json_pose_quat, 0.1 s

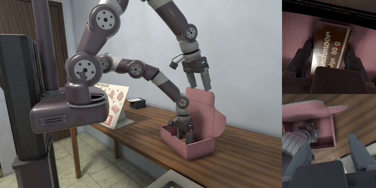R 516 -222 327, 36 0 -93, 3 -100 1, 70. L 534 -107 18, 9 1 -100, -1 -100 -1, 62. Base. Camera 15 -761 446, 38 90 -20, 92 -40 -3
{"right": {"position": [0.516, -0.222, 0.327], "rotation": [0.000, 0.983, 0.015, 0.181], "gripper": 0.070}, "left": {"position": [0.534, -0.107, 0.018], "rotation": [0.003, -0.999, 0.004, -0.047], "gripper": 0.062}, "base": [0.000, 0.000, 0.000]}

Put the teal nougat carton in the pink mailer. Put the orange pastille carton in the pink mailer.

{"right": {"rotation": [0.001, 0.983, 0.015, 0.182]}, "left": {"position": [0.534, -0.108, 0.036]}}
